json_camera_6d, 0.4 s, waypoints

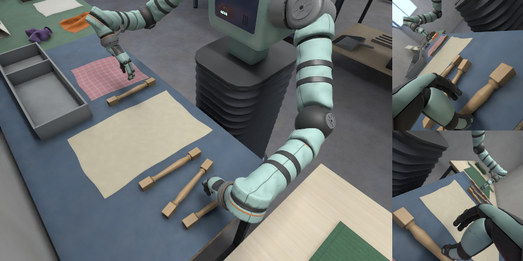R -265 -220 955, 0 66 76, 66 57 -49, 38, tips 12 14 105, 18 65 105, 4 65 106. L 58 186 679, 1 65 76, 59 61 -53, 38, tips 13 -14 104, 18 -64 105, 4 -65 105. Base. Camera 679, 0 -66 -75
{"right": {"position": [-0.265, -0.220, 0.955], "rotation": [0.751, -0.498, 0.435, 0.661, 0.568, -0.490], "gripper": 0.038, "thumb": [0.012, 0.014, 0.105], "index": [0.018, 0.065, 0.105], "middle": [0.004, 0.065, 0.106]}, "left": {"position": [0.058, 0.186, 0.679], "rotation": [0.808, -0.450, 0.381, 0.590, 0.610, -0.529], "gripper": 0.038, "thumb": [0.013, -0.014, 0.104], "index": [0.018, -0.064, 0.105], "middle": [0.004, -0.065, 0.105]}, "base": [0.000, 0.000, 0.000]}

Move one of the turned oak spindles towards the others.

{"right": {"position": [-0.264, -0.221, 0.955], "rotation": [0.750, -0.498, 0.435, 0.661, 0.568, -0.491], "gripper": 0.038, "thumb": [0.012, 0.014, 0.105], "index": [0.018, 0.065, 0.105], "middle": [0.003, 0.065, 0.105]}, "left": {"position": [0.055, 0.209, 0.711], "rotation": [0.812, -0.442, 0.380, 0.583, 0.613, -0.533], "gripper": 0.039, "thumb": [0.013, -0.014, 0.104], "index": [0.018, -0.065, 0.105], "middle": [0.004, -0.065, 0.105]}, "base": [0.000, 0.000, 0.000]}
